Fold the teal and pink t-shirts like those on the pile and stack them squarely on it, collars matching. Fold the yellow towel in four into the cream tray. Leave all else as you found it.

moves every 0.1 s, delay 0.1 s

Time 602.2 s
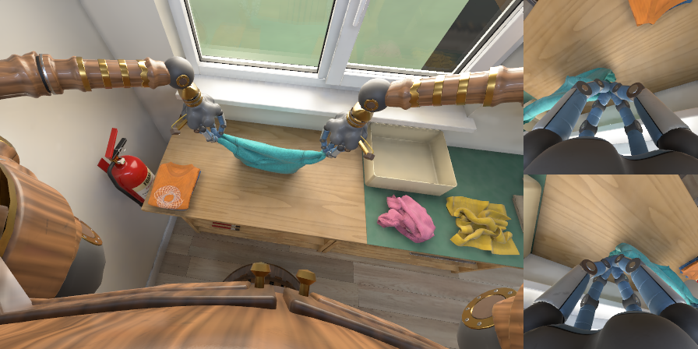C562 R567679366486599507407484532000t500493680i511500682m500512682r489501680e649555308 L459679383516599502402516490002t500509680i513498680m500488679r488501679e365572328

R497515479498500501500 L497515480
R498516479498500500500 L497515479499500500500
R497515479 L498514479499500500500
R497514478499500500500 L498514479498500501500e499508498
R497514479 L497514479e498507497
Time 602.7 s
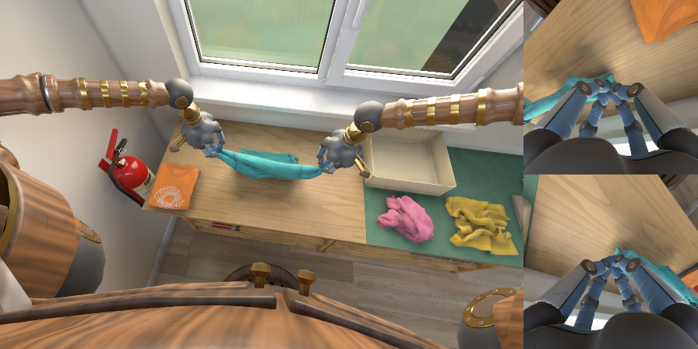C562 R565687356485599505407484532000t500493680i511500682m500512682r489501680e650560307 L458687373516599500402516490002t500509680i513498680m500488679r488501679e363577325

R497513479498500500500 L497513478499500500500e497507495
R497512478 L496512478498500500500
R497512478499500500500e501508499 L496512478
R497512477498500501500e500509499 L497511477498500500500
R497511477498500501500e501509498 L497511477498500501500
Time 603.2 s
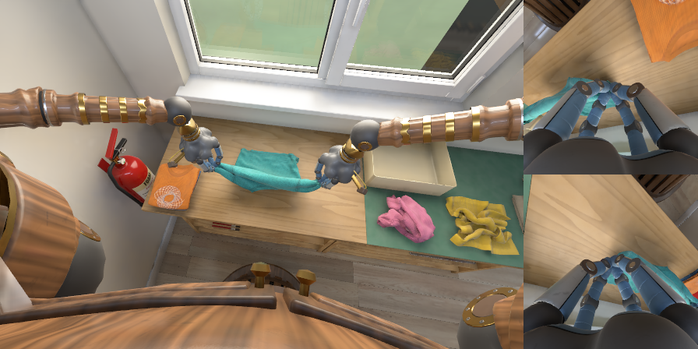C562 R563695343485599502407485533000t500493680i511500682m500512682r489501680e652567305 L455695361515599497402515490002t500509680i513498680m500488679r488501679e360581320

R497510476498499500500 L497510476498500501500
R496509475498499500500 L497509476498500500500
R496509476498500500500 L496509476498500500500
R497510476498500500500 L496509476498500501500
R497510477498500500500 L497510477498500501500
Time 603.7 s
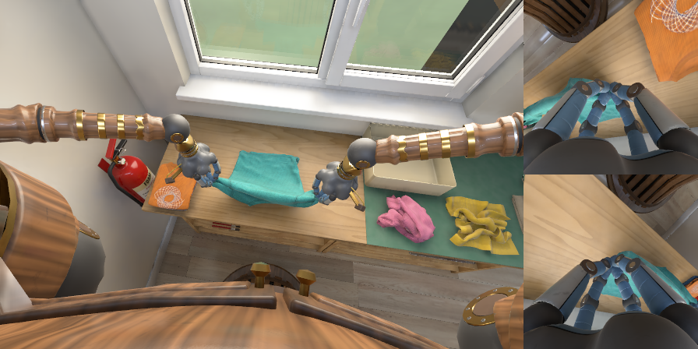C562 R561700332484599498407486533000t500493680i511500682m500512682r489501680e653571304 L453701349515599493402514489002t500509680i513498680m500488679r488501679e358584316

R497511477498500501500 L497511477498501500500
R497513477497500501500 L497512477497501500500
R497514477e499512499 L497513477
R498515478498500500500 L497515479498500501500
R497516481498500500500 L497516481498500501500e501509498
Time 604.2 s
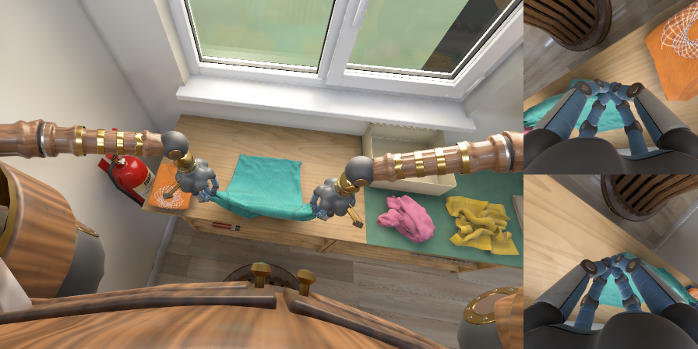C562 R559707319483598495407486533000t500493680i511500682m500512682r489501680e654578301 L451707337514598490401513490002t500509680i513498680m500488679r488501679e356588312

R498519485498500500500 L498518486498500500500e503510499
R500521491 L499521491e504513499
R500523495 L499523495e505515500
R500524497 L500524497
R499523498 L500523499
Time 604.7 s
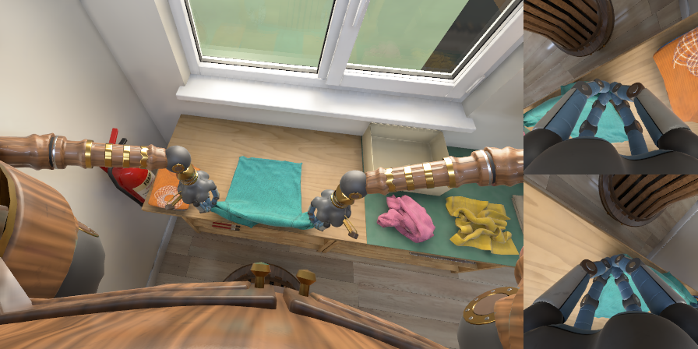C562 R558719314483598492407487534000t500493680i511500682m500512682r489501680e652588300 L450719332514598487401512489002t500509680i513498680m500488679r488501679e357595310

R499521500e496520496 L502521499
R499517500e498522491 L502517499
R499513500e499520490 L502513499
R500508500e499513493 L502508499
Re499506497
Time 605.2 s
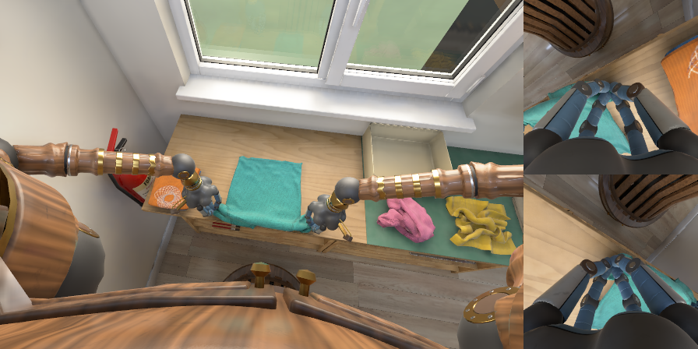C562 R558730314483598492407487534000t500493680i511500682m500512682r489501680e651600296 L451730332514598487401512489002t500509680i513498680m500488679r488501679e360603311

R500500499
hold
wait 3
R500500500
hold
hold
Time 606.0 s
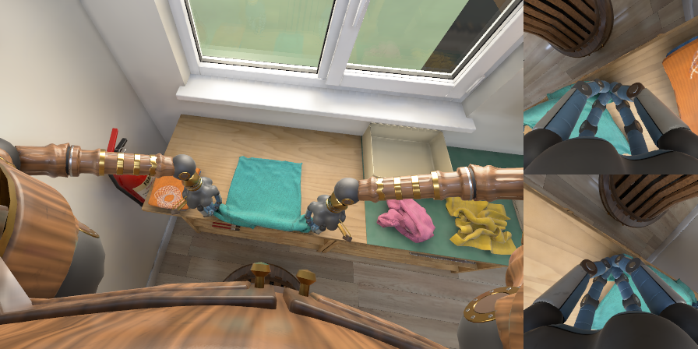C562 R558730315483598492407487534000t500493680i511500682m500512682r489501680e651601296 L451730332514598487401512489002t500509680i513498680m500488679r488501679e360603311

L500499499
R501495499 L500495499
R501490498 L500490499
R501486498 L499486499
R501483498 L499483498
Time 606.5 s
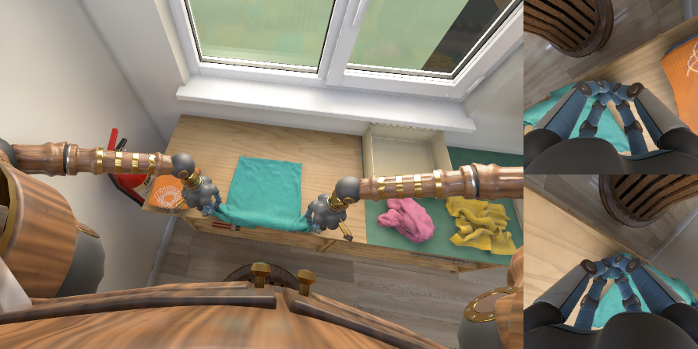C562 R558727314483598492407487534000t500493680i511500682m500512682r489501680e652599296 L451727332514598487401512489002t500509680i513498680m500488679r488501679e360602310

R501480497 L500479497
R500478496 L499478497
R500477495499500500500 L498477496
R500477494 L499476494499500500500
R500478491498499501500 L499477491498500501500
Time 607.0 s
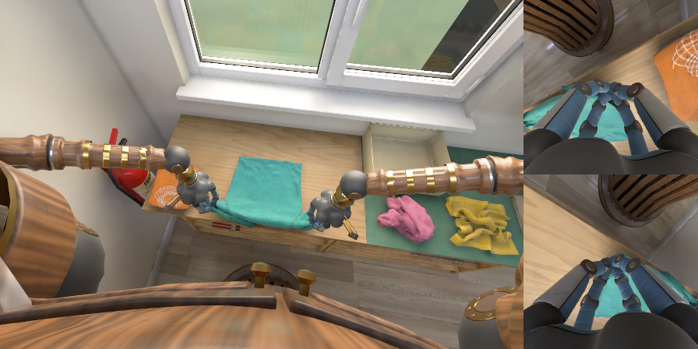C562 R558714313483598492407487534000t500493680i511500682m500512682r489501680e655591295 L450714330514598487401512489002t500509680i513498680m500488679r488501679e355593309

R499480489497499501500 L498481489497500501500
R498491486497500500500 L498491486497500500500
R498502484497500500500 L498502484497500500500
R498512486497500501500e497507502 L498511486497500500500
R499517491 L499517492497500500500
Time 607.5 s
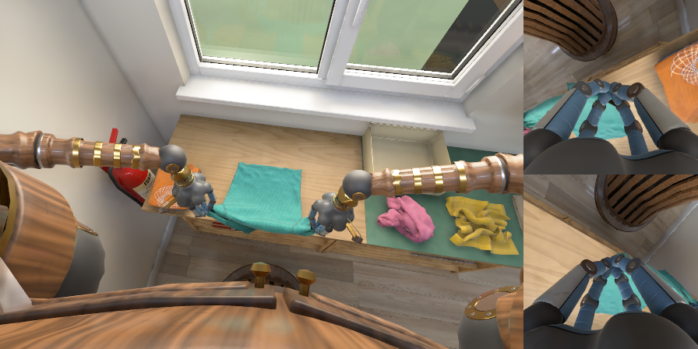C562 R557711306482598487407488534000t500493680i511500682m500512682r489501680e656588295 L449711324513598482401511489002t500509680i513498680m500488679r488501679e354590309

R500521497499499500500 L500521497
R501523501 L501522501
R501521504500500500500 L501521504
R501519506501501500500 L501519506501500500500
R502517510502500500500 L503517509503500500500
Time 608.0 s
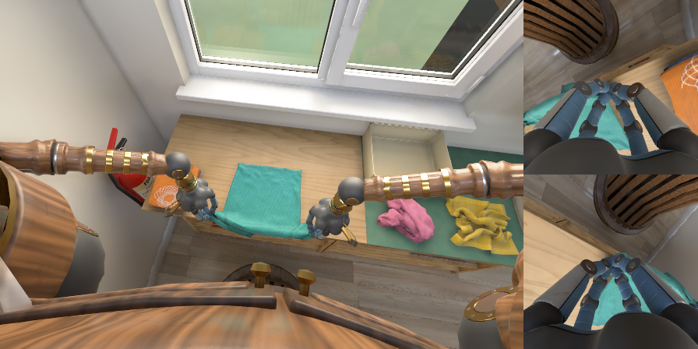C562 R557722306482597485407488534000t500493680i511500682m500512682r489501680e653595295 L449722324513597480401511489002t500509680i513498680m500488679r488501679e357597309

R502515514503500500500 L504515513503500500500
R502511515503501499500 L504511515503500500500
R502508514503501499500 L504507515504500500500
R502505512503500500500 L503504512
R501502509503500500500 L503502508502499499500
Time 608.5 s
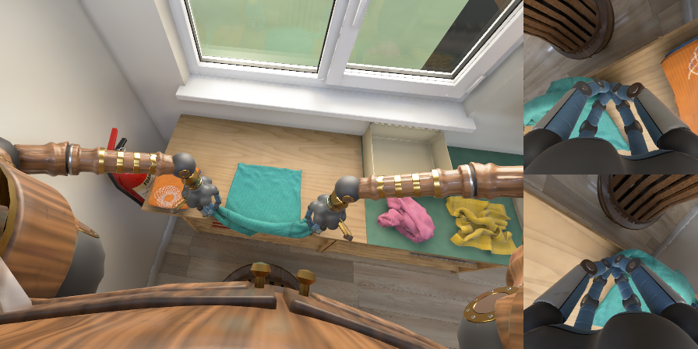C562 R558729314483598490407487534000t500493680i511500682m500512682r489501680e651600296 L451729332513598485401511489002t500509680i513498680m500488679r488501679e360602311

R501500505 L502501504502499499500
L500500501502500500500e502499503
R500500499501500500500
hold
hold
